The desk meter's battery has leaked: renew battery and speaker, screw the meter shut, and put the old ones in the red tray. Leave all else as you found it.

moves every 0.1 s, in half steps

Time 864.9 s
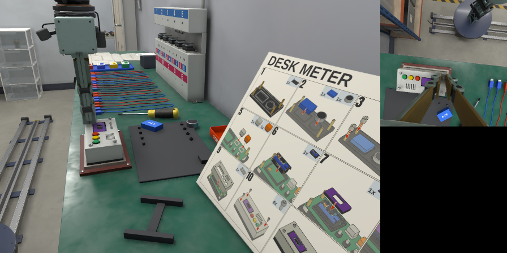C523 R435566423500600500477500597015e375380430

R500502500500544500500
hold
hold
R500500500500498500493
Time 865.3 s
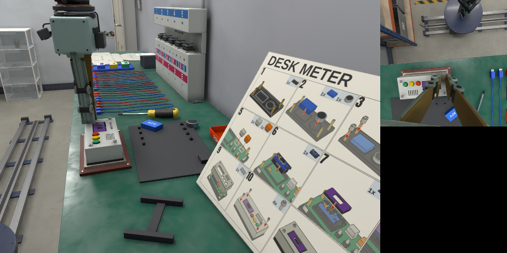C523 R435566424500600500489500599015e375380430

hold
hold
hold
R500502500500492500500
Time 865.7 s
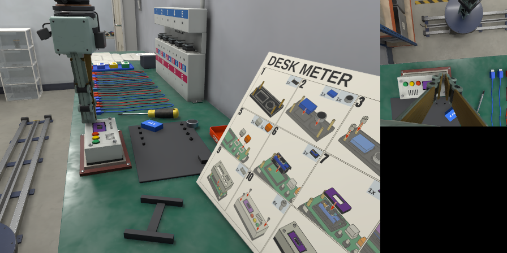C523 R435566424500600500488500599008e375380430

R500502500500462500497
R500502500500432500500
R500502500500420500500
R500502500500418500500
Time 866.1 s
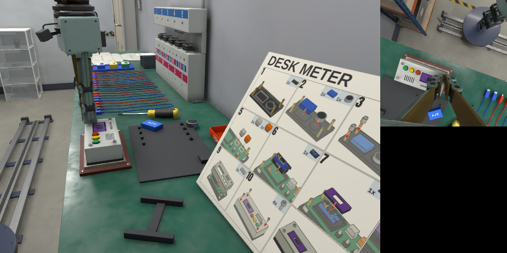C523 R435566423500600500442500582007e375380430

R500502500500418500500
R500502500500418500500
R500502500500418500500
R500502500500418500500
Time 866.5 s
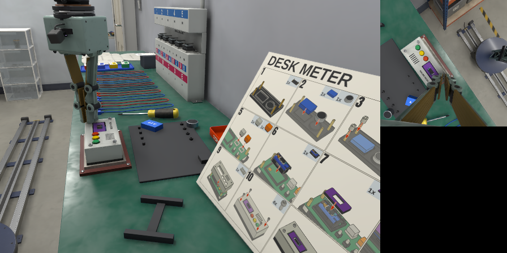C523 R435566423500600500406500533007e375380430

R500502500500420500500
R500502500500420500500
R500502500500418500500
R500502500500418500500
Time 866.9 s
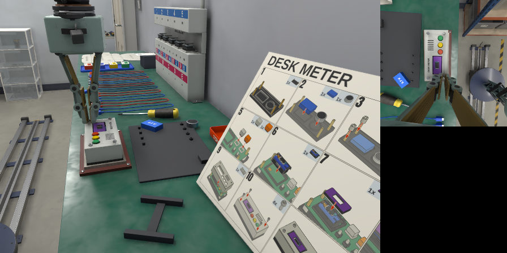C523 R435566423500600500404500473007e375380430

R500502500500418500500
R500502500500418500500
R500502500500418500500
R500502500500418500500
